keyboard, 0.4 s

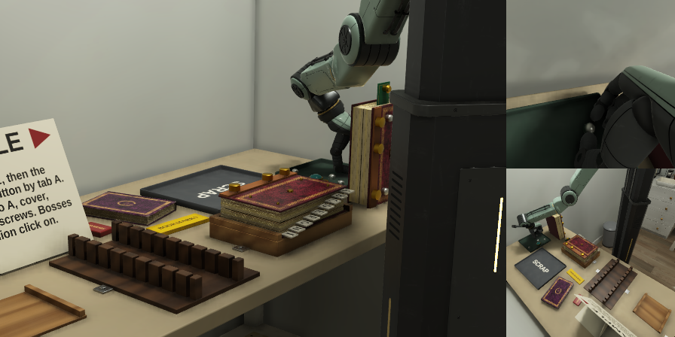R 256 529 1940, 0 100 0, 100 0 0, 11, tips 22 35 128, 23 77 130, 8 53 89, -13 48 80. Base. Camera 535, 0 26 97, 100 -1 0

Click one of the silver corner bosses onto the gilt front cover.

> x8 thumb 0 3 0 index 2 -7 0
